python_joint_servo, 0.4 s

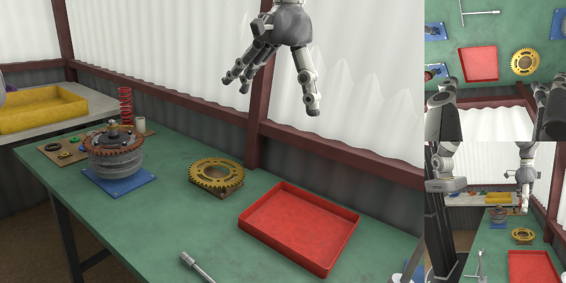R joints 15 38 -11 89 -9 63 -136, 623 -235 1077, 0 0 -100, 0 100 0, 152, tips 0 -93 176, 30 122 159, 0 90 178, -30 122 159. Torso joints 889. Base. Camera 123 -581 1243, 61 66 -44, 75 -66 5
arm.servo_j([0.259, 0.667, -0.196, 1.546, -0.150, 1.106, -2.372])
arm.gripper.move(0.152)
arm.move_thumb(0.000, -0.093, 0.176)
arm.move_index(0.030, 0.122, 0.159)
arm.move_middle(0.000, 0.090, 0.178)
arm.move_ring(-0.030, 0.122, 0.159)
torso.move(0.889)
base.move(0.000, 0.000, 0.000)

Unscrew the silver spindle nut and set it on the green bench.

arm.servo_j([0.261, 0.660, -0.195, 1.556, -0.147, 1.099, -2.373])
arm.move_thumb(0.000, -0.092, 0.176)
arm.move_index(0.030, 0.126, 0.156)
arm.move_ring(-0.030, 0.126, 0.156)
base.move(-0.018, 0.000, 0.000)
